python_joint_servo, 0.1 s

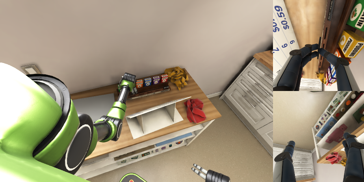R joints -3 -26 119 -32 -80 -77, 368 -241 122, 32 17 -93, -1 98 18, 126, tips 0 -75 146, 12 74 147, -12 74 147. L joints 19 20 71 -11 -52 -143, 645 402 131, 15 -16 -98, 68 74 -2, 0, tips 0 9 144, 12 -7 146, -12 -7 146. Torso joints 837. Base. Head 32 52. Camera 98 40 975, 52 33 -79, 53 -85 0
right.servo_j([-0.056, -0.450, 2.069, -0.553, -1.389, -1.341])
right.gripper.move(0.126)
right.move_thumb(0.000, -0.075, 0.146)
right.move_index(0.012, 0.074, 0.147)
right.move_middle(-0.012, 0.074, 0.147)
left.servo_j([0.332, 0.356, 1.243, -0.190, -0.914, -2.500])
left.gripper.move(0.000)
left.move_thumb(0.000, 0.009, 0.144)
left.move_index(0.012, -0.007, 0.146)
left.move_middle(-0.012, -0.007, 0.146)
torso.move(0.837)
base.move(0.000, 0.000, 0.000)
head.move(0.559, 0.908)

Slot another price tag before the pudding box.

left.servo_j([0.356, 0.389, 1.133, -0.183, -0.834, -2.511])
left.move_thumb(0.000, -0.002, 0.139)
left.move_index(0.012, 0.001, 0.142)
left.move_middle(-0.012, 0.002, 0.142)
head.move(0.558, 0.908)
